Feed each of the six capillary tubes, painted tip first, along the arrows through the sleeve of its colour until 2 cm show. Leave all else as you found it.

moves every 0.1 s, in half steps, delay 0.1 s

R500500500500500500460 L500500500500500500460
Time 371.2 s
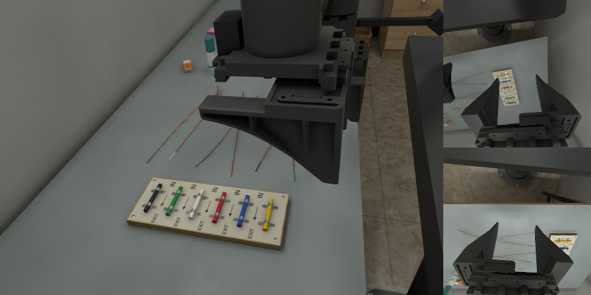C538 R544580373500600499467499406075 L517553314499600500466499406075

R502498507498496500460 L500502498500504500460
R504496516496492499460 L503508497500512500460
R512492534488480499460 L505518489500530500469
R521486557480468499476 L507532479500552500500
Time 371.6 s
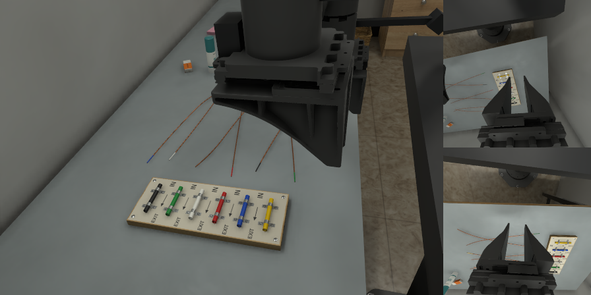C538 R544581374501600498470499405020 L517554314499600500462499408016

R528480577470454505500 L509546471500574500500
R534480589463444509500 L510560467500590500500
R543484593459436517500 L508568467502600500500
R548492588459434525500 L508570469502602500500
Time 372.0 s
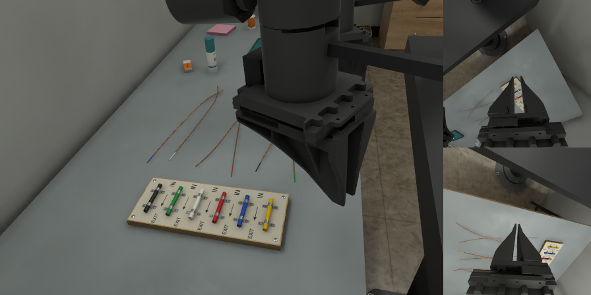C538 R550579389502598480501480402004 L519563308500600499423500436014

R554502575461436534500 L504562474502590500500
R554508565463438540500 L502552482502574500500
R552516556466440547500 L500538490502552500500
R546524548468442556500 L501522496502530500500
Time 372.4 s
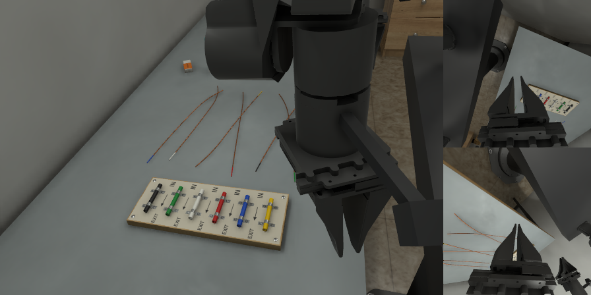C538 R559579403495590456546463419004 L519574303500600499401500486014

R542530539472444563500 L502510500502516500500
R540532530477448567500
R534528521484456566500
R528522513488466557500
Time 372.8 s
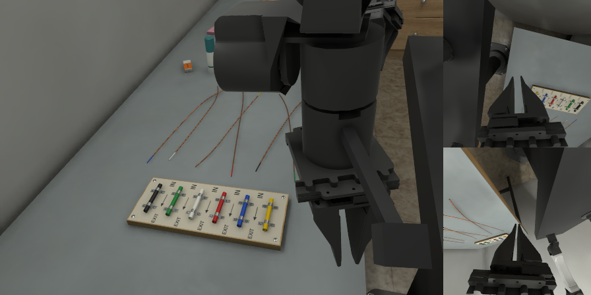C538 R567585411480576438582479447004 L519576302500600499400500495014

R517514506493476544500
R510510502496486526500
R504506499497494514500
hold
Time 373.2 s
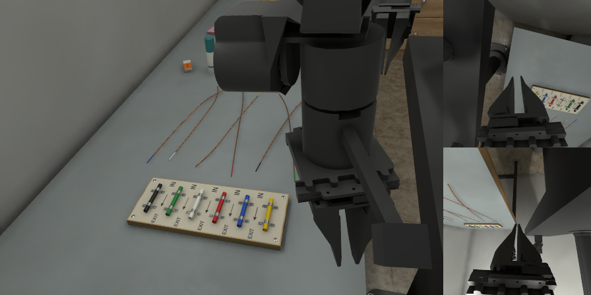C538 R570587412472568432592499460004 L519576302501600499400501495014

R502502499
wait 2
L501502504
L496500509
L487498518
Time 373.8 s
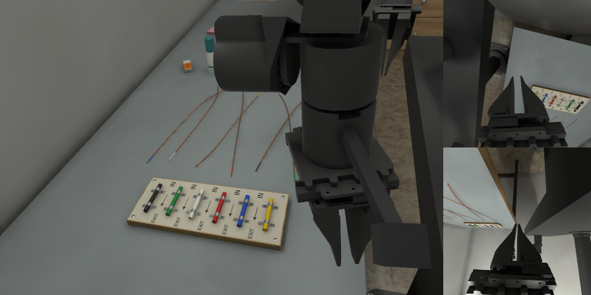C538 R570588412471568432592499460004 L519576302500600499400500495014

L469492534501504502500
L450488552503504505504
L439486574502504507500
L438490586502504507500
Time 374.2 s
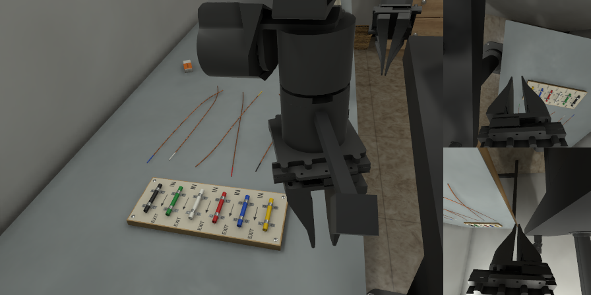C538 R570588412471568432592499460004 L513575309499600500400499498018

L437494598501506504500
L439498605501506504500
L440508611499506506500
L448518613499504506500
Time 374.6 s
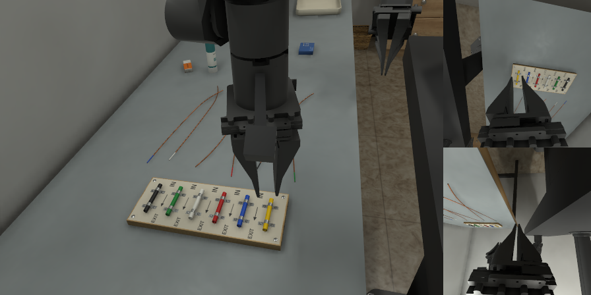C538 R570588412471568432592499460004 L502574327495600502400495501018

L458524613499504504500
L466528613500504502500
L475532611499506504500
L481540613499506504500
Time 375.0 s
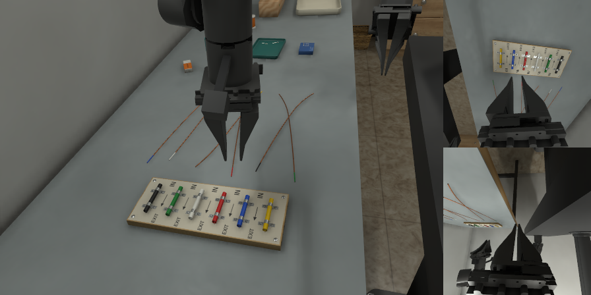C538 R570588412471568432592499460004 L493578349491600504400491504018

L494548610500506502500
L502552610500504502500
L514554604500504502500
L519554597500504502500
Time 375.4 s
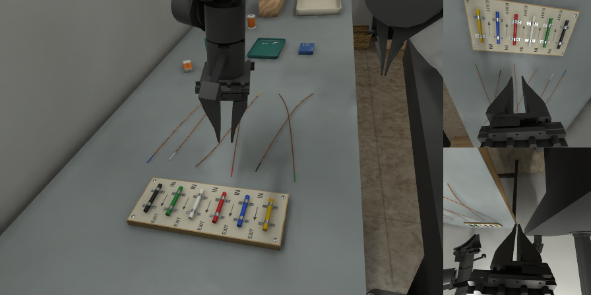C538 R570588412471568432592499460004 L492586371488599507401488508018

L521552575498504501500
L515548557498504501500
L505540532
L497528514
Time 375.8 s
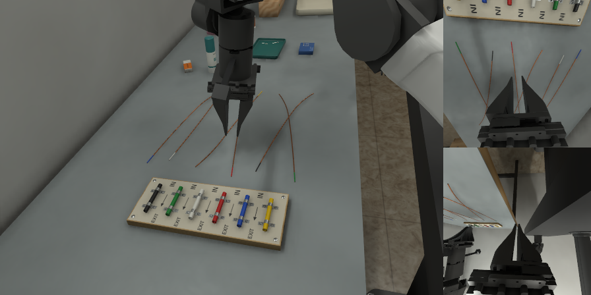C538 R570588412471568432592499460004 L494594385487599510402486510018

L495520503496500501500
L496514499
hold
hold
hold
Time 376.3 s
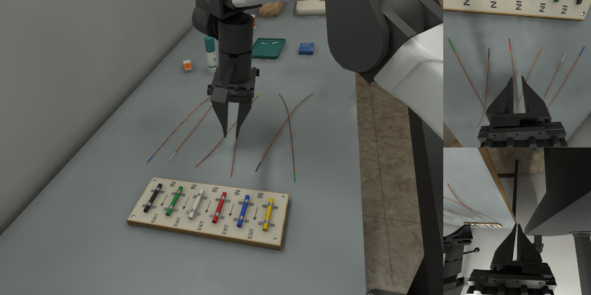C538 R570588412471568432592499460004 L493596386486599509402485511018

L499520496497500497500
L499528494495500495500
L501534494496502493500
L501534494496502491500
L501530494498502491500
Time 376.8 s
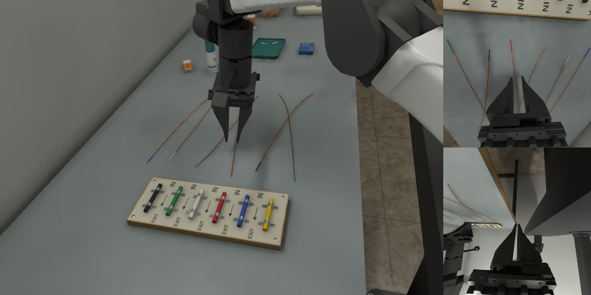C538 R570588412471568432592499460004 L494599386489599508401488511018

L501526494498500493500
L501522496497500495500
L501526496
L499528498497500495500
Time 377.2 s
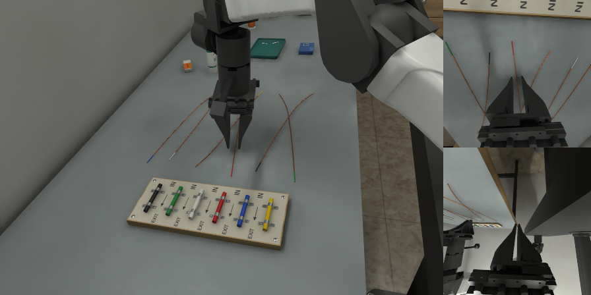C538 R570588412471568432592499460004 L494602385492599507401491512018

L500526498
L500524500
L500524498499502498500
L500528498
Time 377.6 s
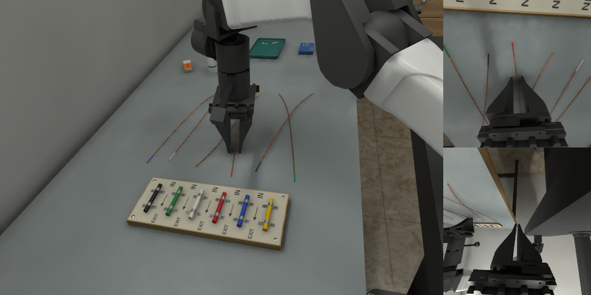C538 R570588412471567432592499460004 L494605385493600506401492512018

L501532496
L501532496497500497500
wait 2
L500532498497500495497
hold
L502532499497500497497
L500532498
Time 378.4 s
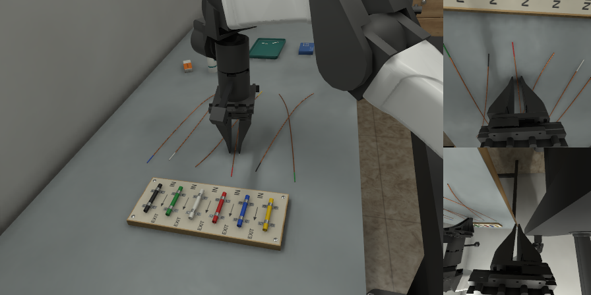C538 R570588412471567432592499460004 L494605385494600505401493512015

L499532496499500498497
hold
L500532498499500498497
hold
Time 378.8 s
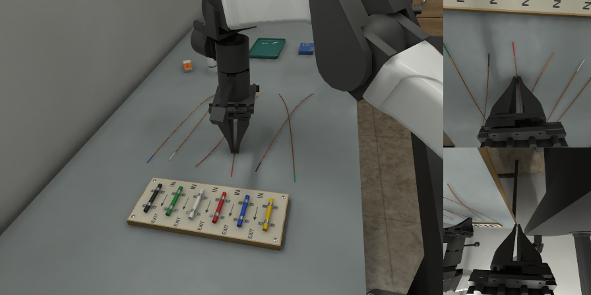C538 R570588412471567432592499460004 L494605385494600506401493512008

L496530499
L496522499500500502500
L498510501
L497486503503500505500
L499460506504500507500
L502436509508500510500
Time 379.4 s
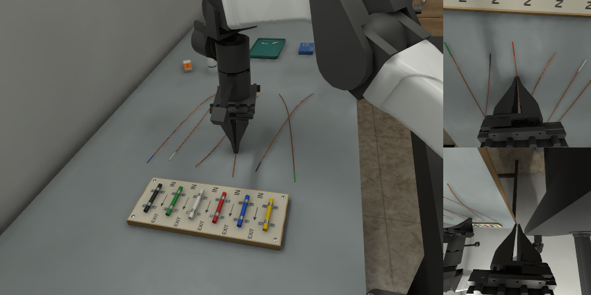C538 R570588412471567432592499460004 L495604385494600505401493512001

L510420511510500511500
L522426510
L533444508507502504500
L550468498504506501500
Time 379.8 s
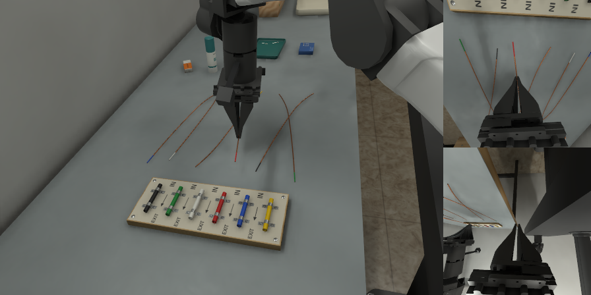C538 R570588412471567432592499460004 L498594386491599508401490512001

L564482491502508499500
L574490483502508499500
L578492478503508497500
L579496470503508497500
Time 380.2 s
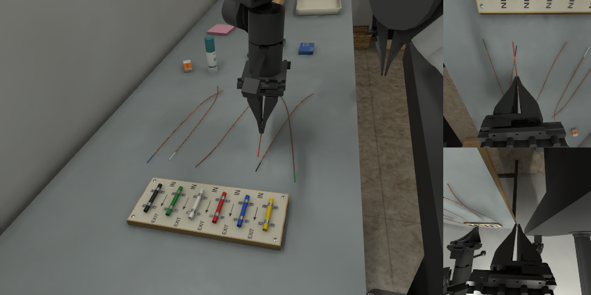C538 R570588412471567432592499460004 L510593383493599508402492518001

L580500468501508496500
L573504464501508496500
L562506466501506496500
L544512474501504496500
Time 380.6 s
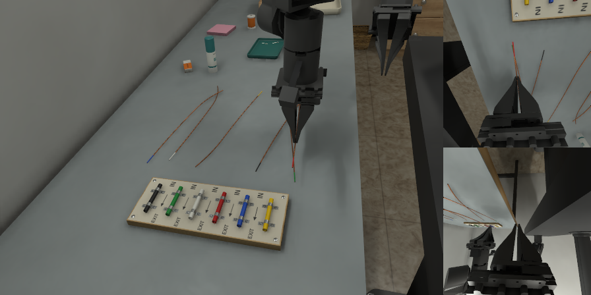C538 R570588412471567432592499460004 L524595376497600506403495523001

L528520486
L516534494500502498500
L510546494
L507544498499500498500
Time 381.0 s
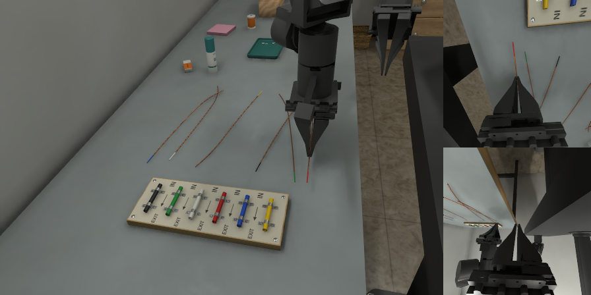C538 R570588412471567432592499460004 L528600372498600505403497525001

L507544496
L508540492
L507532489
L506522493
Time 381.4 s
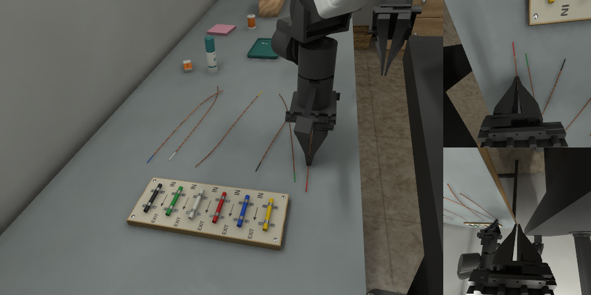C538 R570588412471567432592499460004 L528605372498600505403497524001

L507520496
L506520493
hold
hold
L506520493497500497513
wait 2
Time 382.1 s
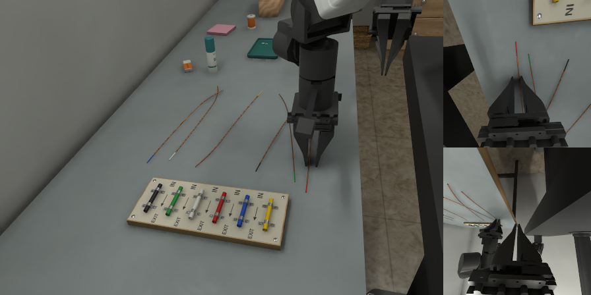C538 R570588412471567432592499460004 L529605372499600505403498524014

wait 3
L500512498500500500500
L500500500
L499482506502500500500
L497462514505502503497
L481452535511508507500
L464450561518516513500
L447458592521528522497
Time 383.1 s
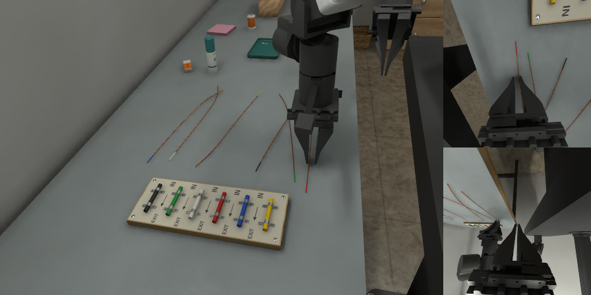C538 R570588412471567432592499460004 L528602373498600505403497526011

L434474611522536528500
L426494624519540533497
L426506624516540535500
L427506620514540536500
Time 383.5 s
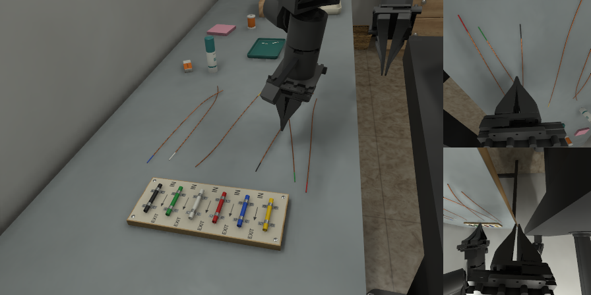C538 R570588412471567432592499460004 L517596392485597521413477543000

L431500613514538536500
L444494595510532533500
L457494576508522527500
L469504552504514517500
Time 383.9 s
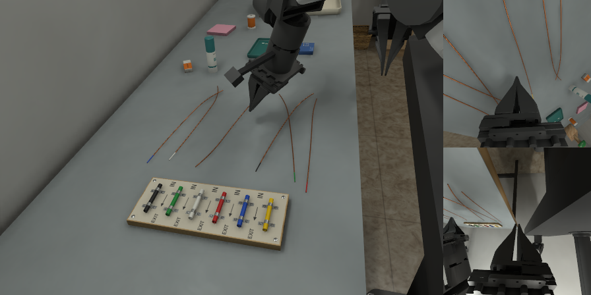C538 R570588412471567432592499460004 L504595412471589535432455558000

L474514531504508509500
L484518515
L492514508
L492510506500500500500
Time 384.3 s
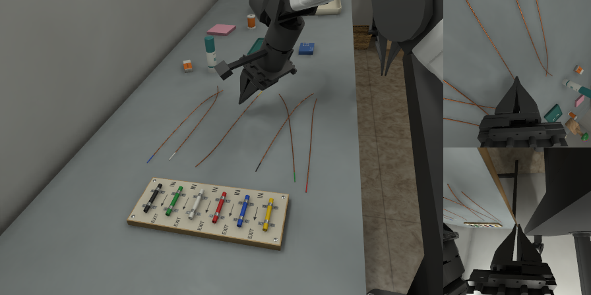C538 R570588412471567432592499460004 L500596418467586539439449561000

hold
hold
hold
hold
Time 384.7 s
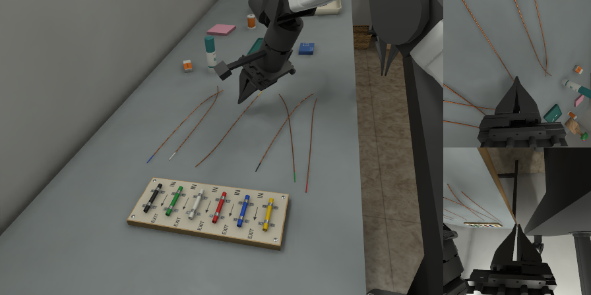C538 R570588412471567432592499460004 L499596419467586540440448561000

L493514502500498500500
L488520505500496500500
L485528511500494500500
L483534512500492500500
L486532507
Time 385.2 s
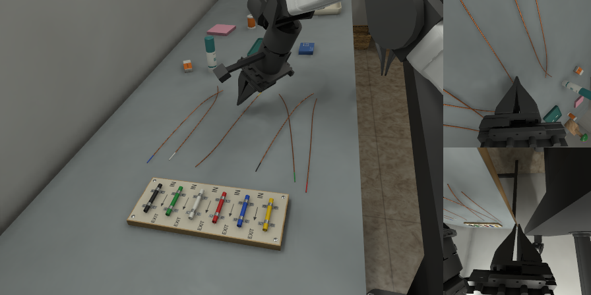C538 R570588412471567432592499460004 L499597420466585540439448560000

L490528500
L495526497
L495526495
L493526496
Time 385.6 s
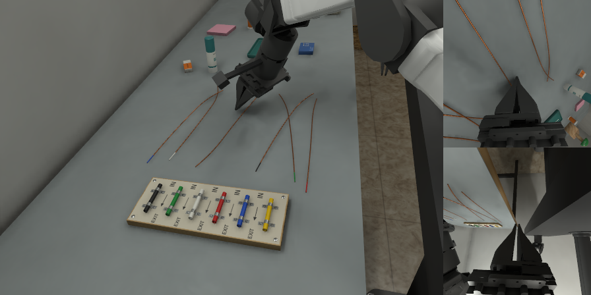C538 R570588412471567432592499460004 L498601422466585539438448559000

L495530495
L498532491
L498532489
L501530486494496499500
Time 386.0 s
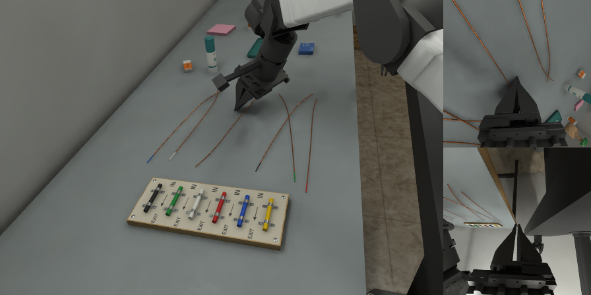C538 R570588412471567432592499460004 L497602422465585540438447558000

L506530483495494497500
L518528478491490494500
L534524469490486491500
L551518459487484486500
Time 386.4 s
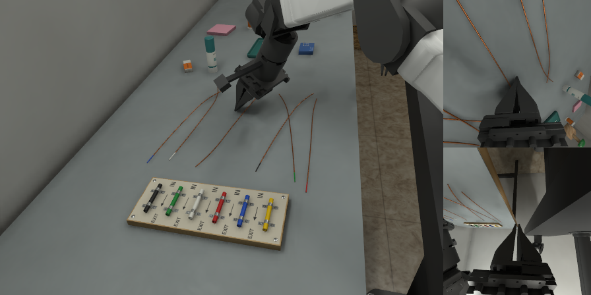C538 R570588412471567432592499460004 L498602423464584540436447556000

L567514453483486484500
L569512453481488483500
L559508459483490486500
L543506467
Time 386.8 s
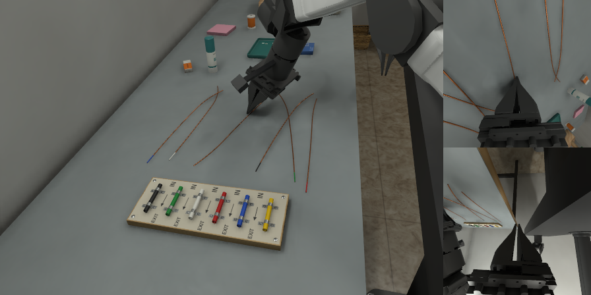C538 R570588412471567432592499460004 L506602419466588534429452551000

L529504472490496491500
L515506481490498491500
L502506490
L498498500
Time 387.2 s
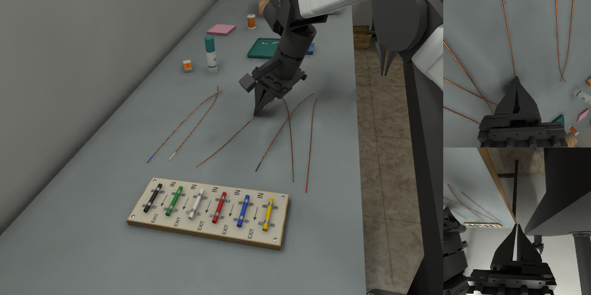C538 R570588412471567432592499460004 L508602416468590530426456552000

L495492505
L502482499
L513478491497498497500
L511482488
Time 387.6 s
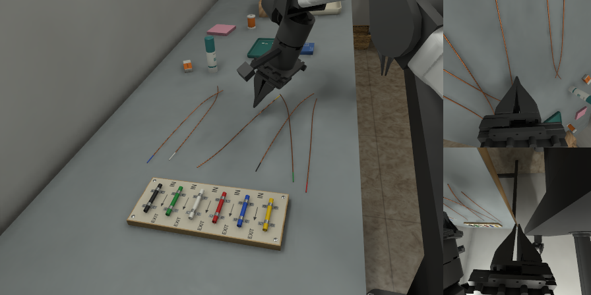C538 R570588412471567432592499460004 L508598417468590529426457552000

L508480492
L507478498502500500500
L506478501
hold
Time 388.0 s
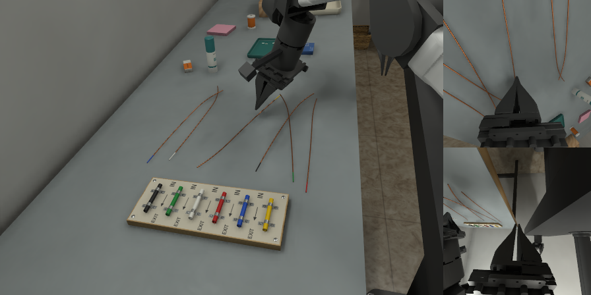C538 R570588412471567432592499460004 L509598416469591527425459553000

hold
hold
L503480503507492498500
L502482499510482494500
L506486493515464489500
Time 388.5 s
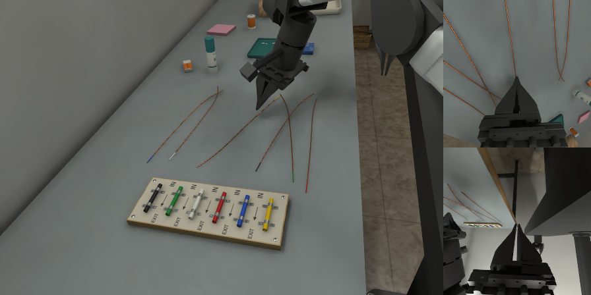C538 R570588412471567432592499460004 L509598415469592526423460550000

L509490488519446482518
L511496480523424475500
L512498476526408469500
L513504479527396465500
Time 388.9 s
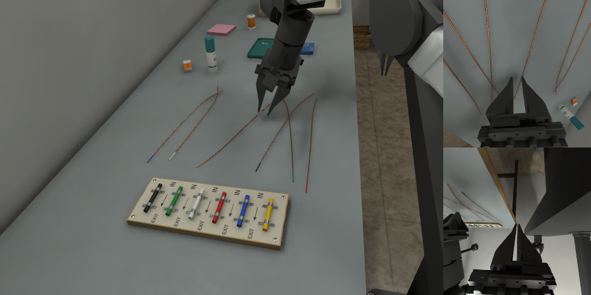C538 R570588412471567432592499460004 L512599411471593525406467513018

L516504483525392465500
L518500492523388466500
L517504496521390466500
L515510499519390465500
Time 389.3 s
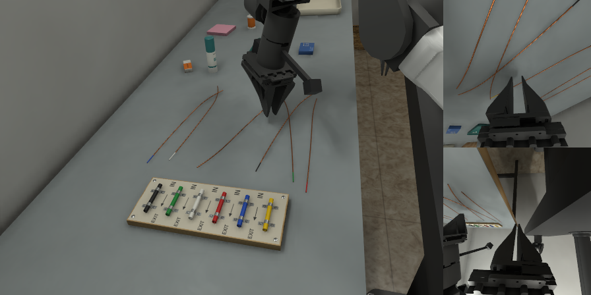C538 R570588412471567432592499460004 L515598409475594522418491444018

L510512500516388467500
L503508505514388468500
L496506509514388468500
L487504511513386470500
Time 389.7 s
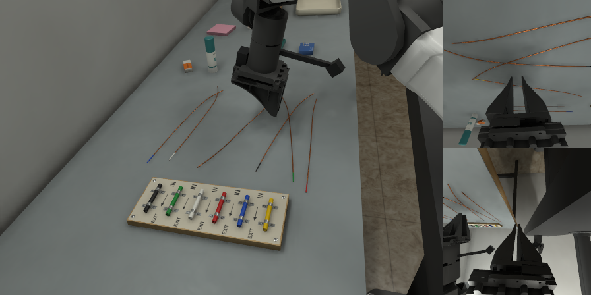C538 R570588412471567432592499460004 L517599410481597518476513404018

L479504511511386472500
L471504509509390473500
L469502507508396475500
L470504503505414479500
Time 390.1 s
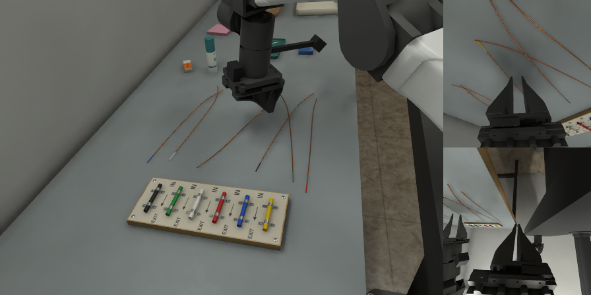C538 R570588412471567432592499460004 L512598412486598514549519415018

L475504500504434483500
L484506498501458488500
L492508498499476494500
L497508497499488496500
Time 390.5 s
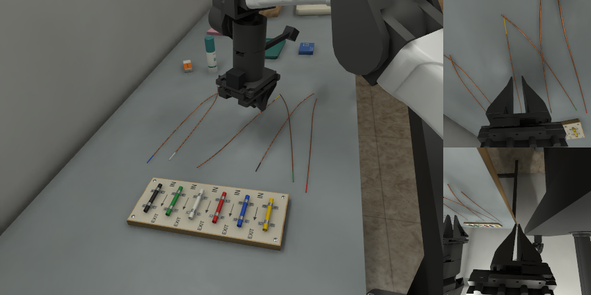C538 R570588412471567432592499460004 L509597413490599512578515440018

hold
L501510496
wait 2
L502518507500502500497
L504526517501504502500
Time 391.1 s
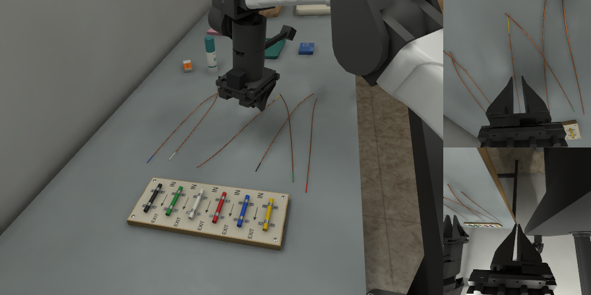C538 R570588412471567432592499460004 L508597413490599512580515442018

L503532523501506504500
L506532526502508507500
L507528520501508504500
L507528512
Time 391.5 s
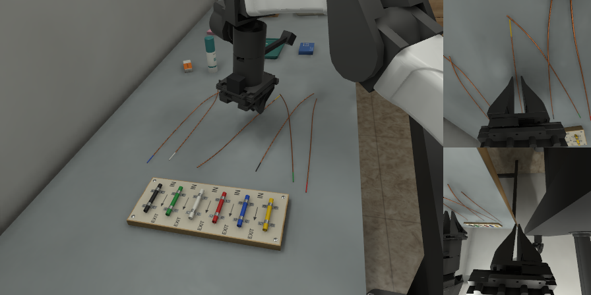C538 R570588412471567432592499460004 L509601416488598513578518440015

L506534501496502499500
L503534497
L503532495496502499500
L505532495494502499500
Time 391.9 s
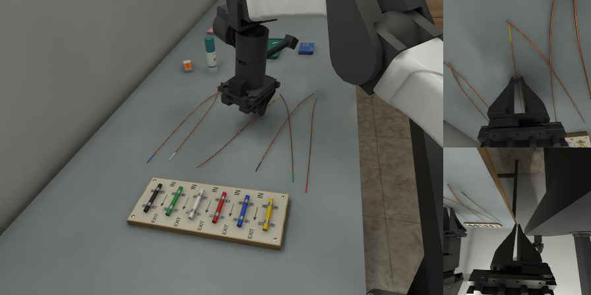C538 R570588412471567432592499460004 L509603417488598514577518440015

L504536493
L504540493
L506540493
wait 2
L504540491492502498497
L504540491
L506540493494500499497
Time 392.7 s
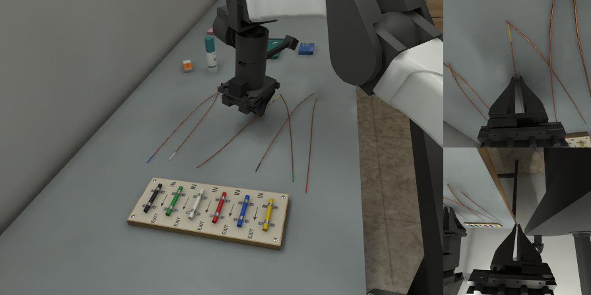C538 R570588412471567432592499460004 L509603417488598514577518439012

hold
L502538492494500499497
hold
L504538493494500499497
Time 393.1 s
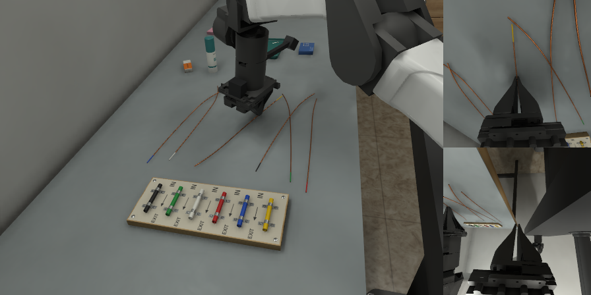C538 R570588412471567432592499460004 L509603417488598514577518439002

L503530495
L506520491494500499500
L503494488496498499500
L503468488498500501500
